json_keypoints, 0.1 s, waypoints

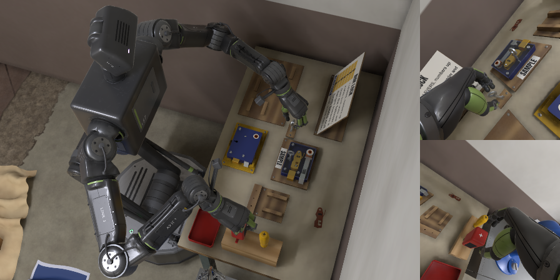R 471 -242 255, 1 2 -100, 100 -5 1, 59, tips 15 10 124, 23 84 125, 7 84 125, -10 41 65, -21 39 60. L 521 237 73, 1 0 -100, -93 36 0, 26, tips 15 -26 124, 24 -67 125, 6 -67 125, -10 -40 67, -21 -39 60. Base. Camera 669 -725 1755, -22 42 -88, 94 33 -7
{"right": {"points": [469.8, -244.8, 375.1, 431.0, -239.7, 254.9, 510.4, -244.0, 255.4], "thumb": [15.1, 9.6, 124.1], "index": [23.3, 84.3, 125.4], "middle": [6.7, 83.8, 125.4], "ring": [-10.1, 40.5, 65.4], "little": [-21.4, 39.2, 59.6]}, "left": {"points": [520.7, 236.7, 193.0, 499.9, 245.3, 72.9, 542.7, 229.1, 73.1], "thumb": [15.1, -26.2, 124.0], "index": [23.7, -66.9, 124.9], "middle": [6.4, -67.0, 125.0], "ring": [-9.7, -40.3, 66.5], "little": [-21.4, -39.1, 60.0]}, "base": [0.0, 0.0, 0.000]}

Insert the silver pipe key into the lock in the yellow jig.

{"right": {"points": [471.6, -246.5, 387.7, 432.0, -239.8, 267.9, 511.0, -244.0, 267.7], "index": [23.3, 84.2, 125.5], "middle": [6.8, 83.6, 125.4], "ring": [-10.2, 40.0, 65.7], "little": [-21.1, 39.5, 59.7]}, "left": {"points": [521.4, 236.6, 193.4, 500.3, 245.4, 73.4, 542.7, 229.2, 73.4], "thumb": [15.1, -26.2, 123.9], "index": [23.7, -66.2, 125.0], "middle": [6.4, -66.3, 125.0], "ring": [-9.9, -40.5, 65.1], "little": [-21.6, -39.3, 59.1]}, "base": [0.2, -0.1, 0.000]}
